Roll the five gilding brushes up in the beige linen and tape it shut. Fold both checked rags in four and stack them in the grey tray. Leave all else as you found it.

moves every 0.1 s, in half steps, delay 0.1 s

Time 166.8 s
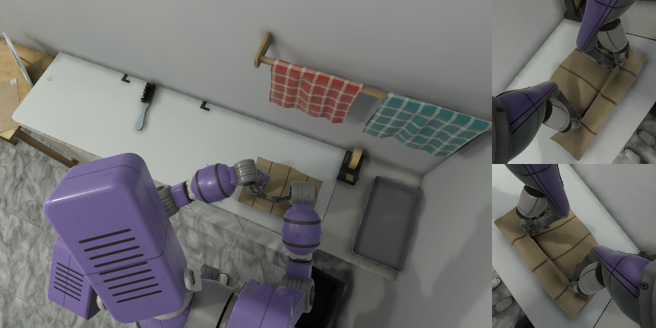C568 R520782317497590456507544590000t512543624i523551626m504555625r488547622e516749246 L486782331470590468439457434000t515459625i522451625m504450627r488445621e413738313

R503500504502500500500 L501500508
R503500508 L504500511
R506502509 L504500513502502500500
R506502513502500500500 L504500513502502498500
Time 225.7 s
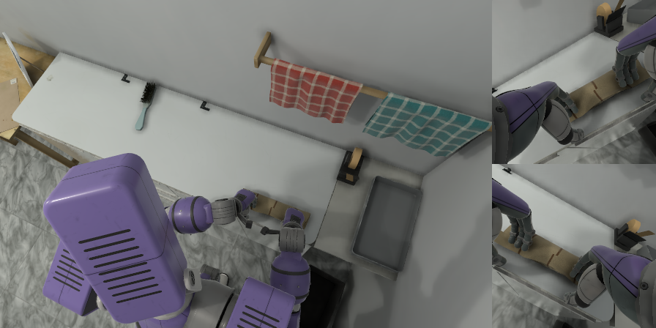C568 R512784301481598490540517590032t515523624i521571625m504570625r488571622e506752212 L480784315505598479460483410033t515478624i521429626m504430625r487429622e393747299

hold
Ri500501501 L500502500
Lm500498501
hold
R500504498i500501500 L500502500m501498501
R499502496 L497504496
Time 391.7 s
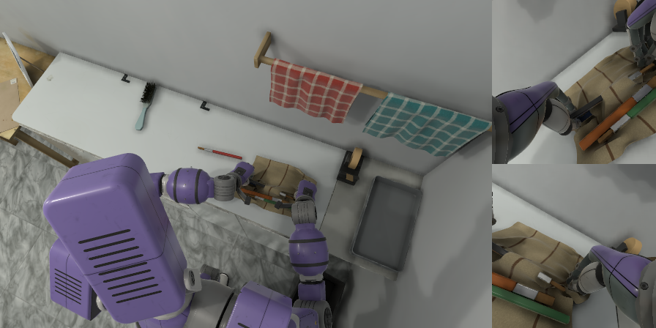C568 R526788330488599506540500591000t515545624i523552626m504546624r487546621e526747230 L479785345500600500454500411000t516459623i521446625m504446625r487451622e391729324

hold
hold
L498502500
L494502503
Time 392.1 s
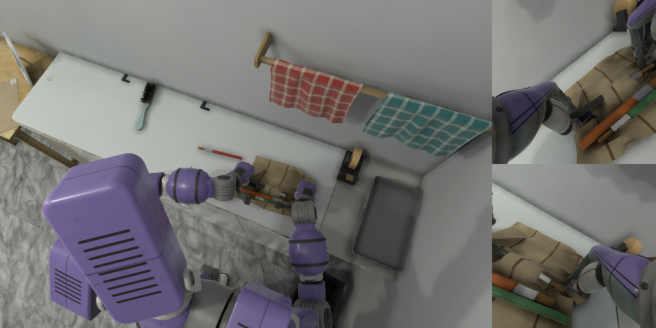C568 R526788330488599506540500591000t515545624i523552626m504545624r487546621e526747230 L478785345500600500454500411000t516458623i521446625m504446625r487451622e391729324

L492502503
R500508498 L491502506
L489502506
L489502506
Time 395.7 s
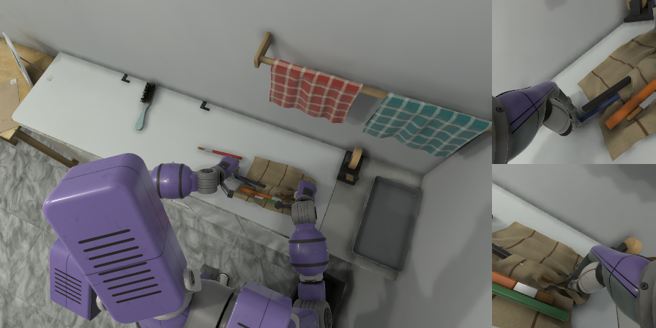C568 R526788330488599506540500591000t516545624i523552626m504545623r487546621e526747230 L465785351500600500454500411000t516459623i521446625m503446625r487451622e379724324

hold
hold
hold
hold
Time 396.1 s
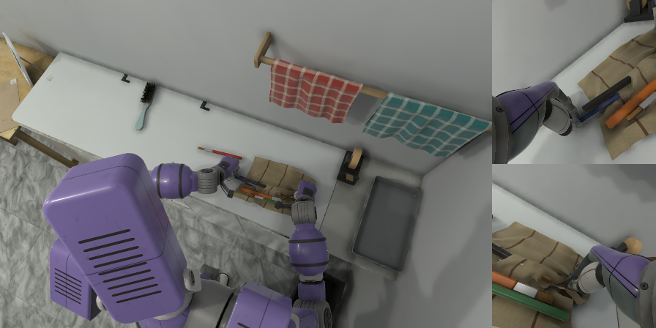C568 R526788330488599506540500591000t516545624i523552626m504545623r487546621e526747230 L465785351500600500454500411000t516459623i521446625m503446625r487451622e379724324

hold
hold
hold
hold
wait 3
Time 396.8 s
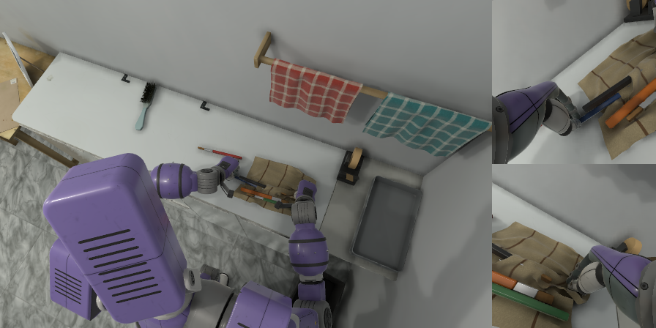C568 R526788330488599506540500591000t516545624i523552626m504545623r487546621e526747230 L465785351500600500454500411000t515459623i521446625m503446625r487451622e379724324

hold
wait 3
Lt500486494i500507497
hold
hold
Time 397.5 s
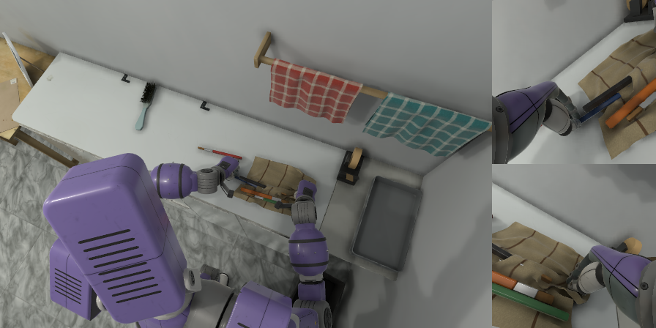C568 R526788330488599506540500591000t516545624i523552626m504545623r487546621e526747230 L465785351500600500454500411000t516459623i521446625m503446625r487451622e379724324

hold
hold
hold
hold
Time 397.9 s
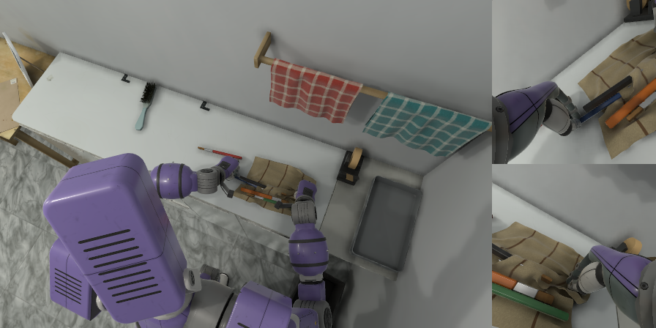C568 R526788330488599506540500591000t516545624i523552626m504545623r487546621e526747230 L465785351500600500454500411000t516459623i521446625m503446625r487451622e379724324

hold
hold
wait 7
Lt501485494i499507498m501505498
hold
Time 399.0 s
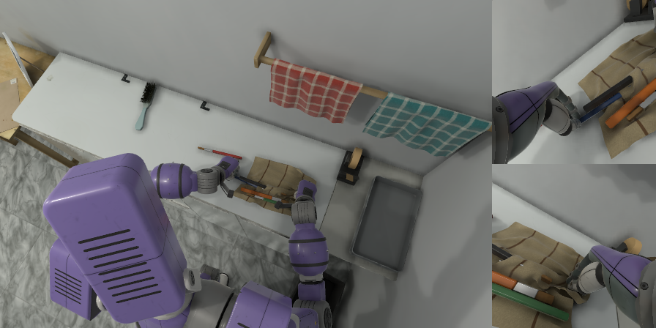C568 R526788330488599506540500591000t516545624i523552626m504545623r487546621e526747230 L465785351500600500454500411000t516459623i521446625m504446625r487451622e379724324

hold
hold
hold
hold
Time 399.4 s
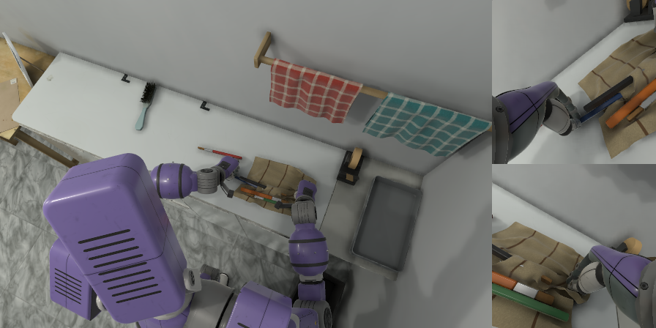C568 R526788330488599506540500591000t516545624i523552626m504545623r487546621e526747230 L465785351500600500454500411000t516459623i521446625m504446625r487451622e379724324

hold
hold
hold
L498502502
L494502503
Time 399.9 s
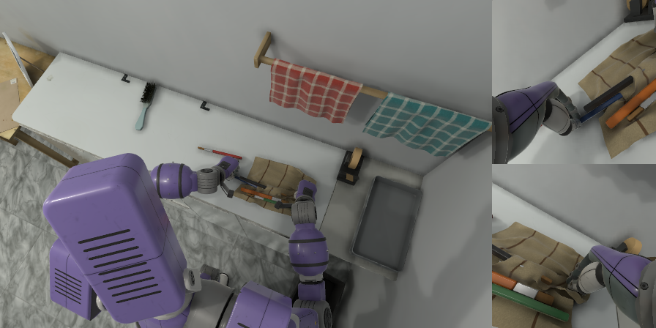C568 R526788330488599506540500591000t516545624i523552626m504545623r487546621e526747230 L465785351500600500454500411000t516459623i521446625m504446625r487451622e379724324

L491502506
L489502506
L489502506
L491502506
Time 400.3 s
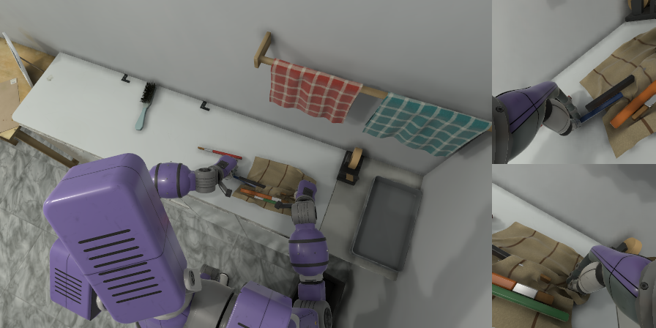C568 R526788330487599506540500591000t516545624i523552626m504545623r487546621e526747230 L463785352500600500454500411000t516458623i521446625m504446625r487451622e377723324

L491502506
L489502506
L489502508
L491502506
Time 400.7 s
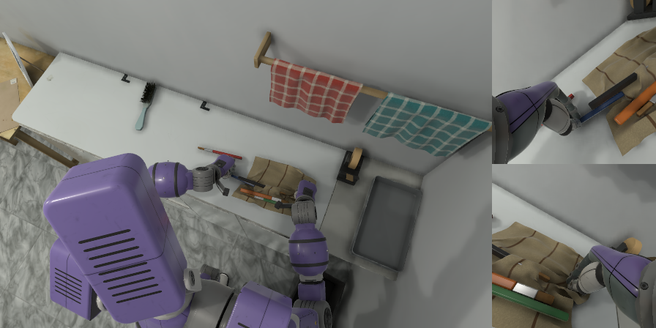C568 R526788330487599506540500591000t516545624i523552626m504545623r487546621e526747230 L460785353500600500454500411000t516458623i521446625m504446625r487451622e374722323

L489502506
L489502506
L489502508
L487502508
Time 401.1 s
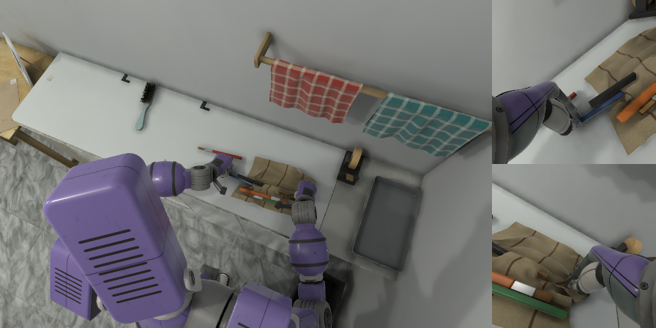C568 R526788330487599506540500591000t516545624i523552626m504545623r487546621e526747230 L459785354500600500454500411000t516458623i521446625m504446625r487451622e373722323

R502508498 L487502506
L487502506
R502510498i497489496 L487502508
L485502509
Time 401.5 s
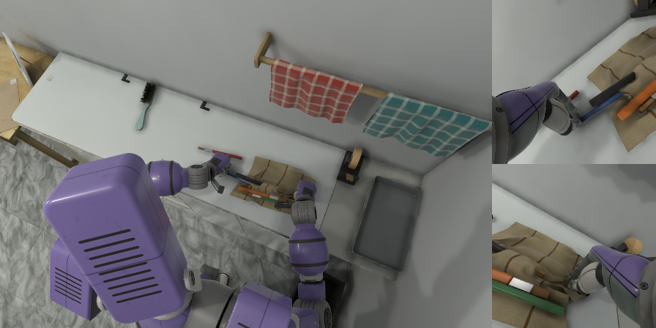C568 R526788330487599506540500591000t516545624i523552626m504545623r487546621e526747230 L457785355500600500454500411000t517458623i521446625m504446625r487451622e371721323

Rt501513495 L508500497
L515500493
hold
hold
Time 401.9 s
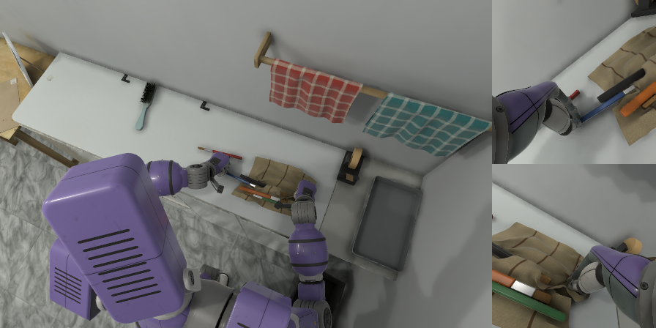C568 R526788330487599506540500591000t515546624i521552626m504545623r487546621e526747230 L456785355500600500454500411000t516458623i521446625m504446625r487451622e371721323

hold
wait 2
L498502500
L494502503
L491502506
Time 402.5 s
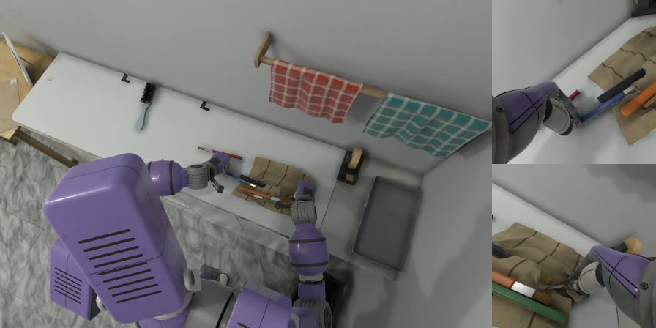C568 R526788330487599506540500591000t515546624i521552626m504545623r487546621e526747230 L456785355500600500454500411000t516458623i521446625m504446625r487451622e371721323

L489502506
L489502506
L491502506
L491502506
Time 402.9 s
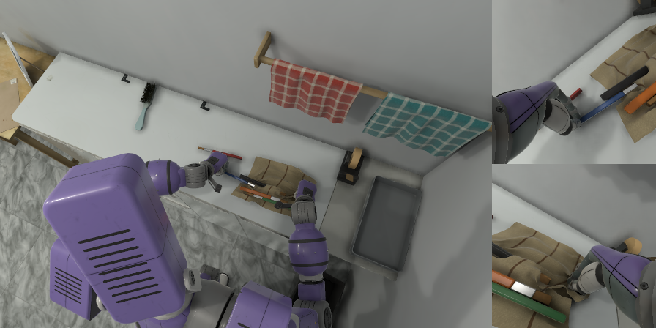C568 R526788330487599506540500591000t515546624i521552626m504545623r487546621e526747230 L454785356500600500454500411000t516458623i521446625m504446625r487451622e369720322

L489502506
L489502508
L489502508
L491502506
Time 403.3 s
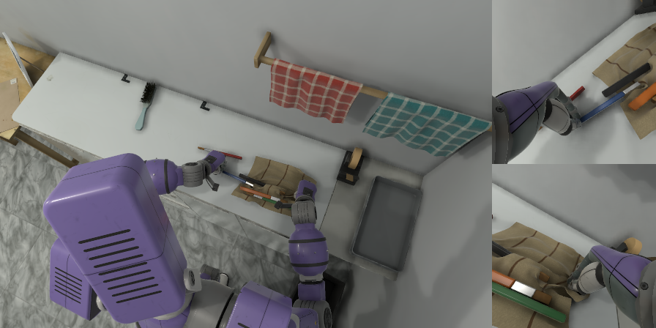C568 R526788330487599506540500591000t515546624i521552626m504545623r487546621e526747230 L452785357500600500454500411000t516458623i521446625m504446625r487451622e368719322

L491502506
L489502506
L489502508
L489502508
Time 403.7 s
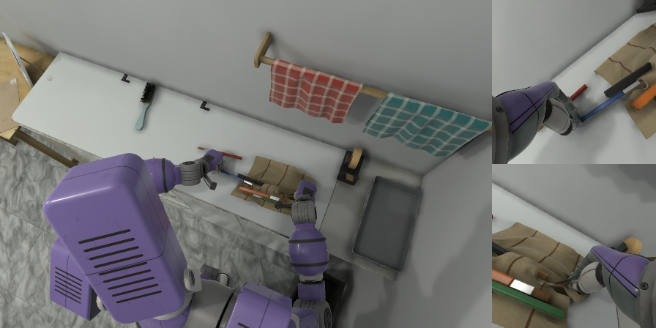C568 R526788330487599506540500591000t515546624i521552626m504545623r487546621e526747230 L450785358500600500454500411000t517458623i521446625m504446625r487451622e366718322

L487502508
L487502506
L489502506
L502502500
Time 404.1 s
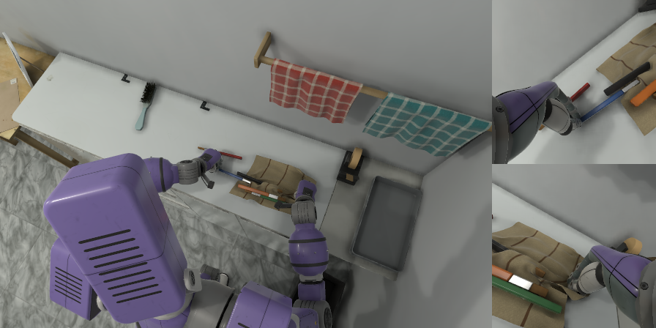C568 R526788330487599506540500592000t515546624i521552626m504545623r487546621e526747230 L448785359500600500454500411000t517458623i521446625m504446625r487451622e365717321

hold
hold
L504502499
hold
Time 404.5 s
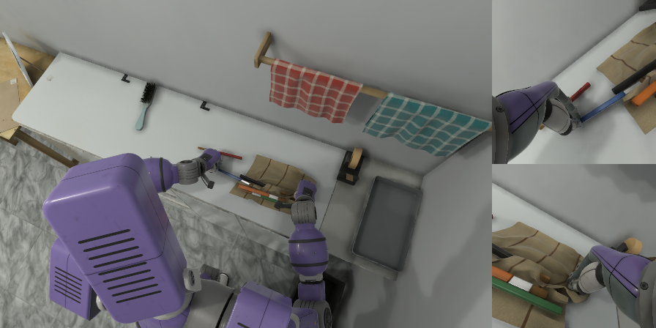C568 R526788330487599506540500591000t515546624i521552626m504545623r487546621e526747230 L448785359500600501454500411000t516458623i521446625m504446625r487451622e365718321

hold
hold
hold
hold
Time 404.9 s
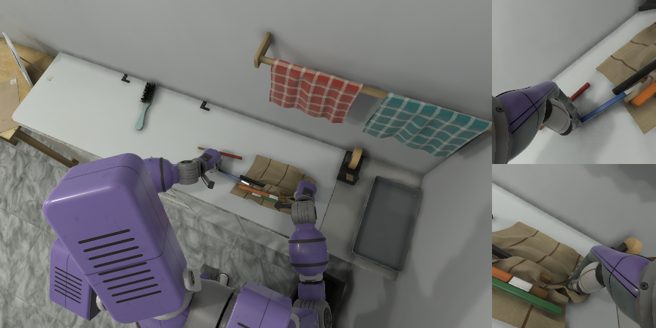C568 R526788330487599506540500591000t515546624i521552626m504545623r487546621e526747230 L448785359500600500454500411000t516458623i521446625m504446626r487451622e365718322

hold
hold
hold
hold
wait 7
